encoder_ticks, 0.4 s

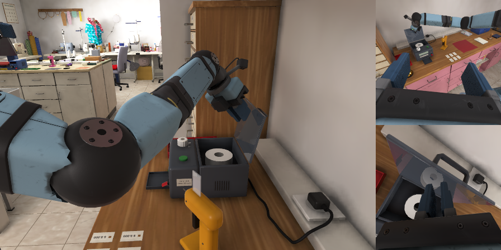R joints 62 42 -53 74 -149 79 24, 800 -476 210, 51 -38 -77, -11 -92 37, 12. L joints 26 16 -10 142 -105 75 -19, 398 104 422, 26 -96 -11, -95 -24 -20, 94. Torso joints 374. Camera 230 -803 429, 68 63 -36, 68 -74 -2
2749,2521,1442,2889,354,2950,2323,12,2346,2225,1936,3668,855,2905,1830,94,374

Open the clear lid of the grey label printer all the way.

2748,2517,1449,2876,346,2938,2347,12,2346,2225,1936,3667,855,2905,1830,94,374
